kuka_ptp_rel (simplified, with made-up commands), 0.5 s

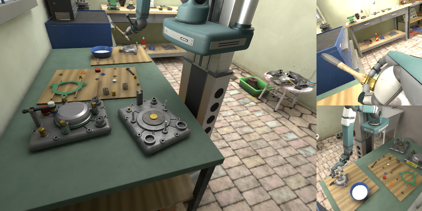R joints 86 59 107 -44 72, 145 -631 921, 62 -54 -57, -71 -70 -10, 11, tips 18 28 108, 17 63 109, 6 45 62. Torso joints 747. Base. Camera 558 629 1251, -41 -69 -59, -88 47 6

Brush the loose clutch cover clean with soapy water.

PTP_REL {A1 -0.32, A2 -1.20, A3 -0.26, A4 1.46, A5 -0.06}
GRIP(0.0)
